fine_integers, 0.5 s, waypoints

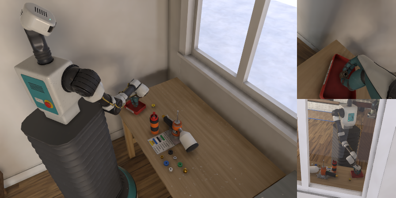R 510 -87 39, 0 0 -100, 49 87 0, 17, tips 15 30 124, 24 63 126, 6 62 125, -10 43 56, -22 41 51. Base. Camera -555 -799 1213, 65 36 -66, 45 -89 -5
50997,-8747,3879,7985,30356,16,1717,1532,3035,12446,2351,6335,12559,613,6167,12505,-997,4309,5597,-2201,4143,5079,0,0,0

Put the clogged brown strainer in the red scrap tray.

50997,-8747,2479,7979,30327,30,317,1617,4433,12050,2278,5526,12351,598,5613,12304,-1007,4331,5589,-2168,4143,5071,-14,-9,1
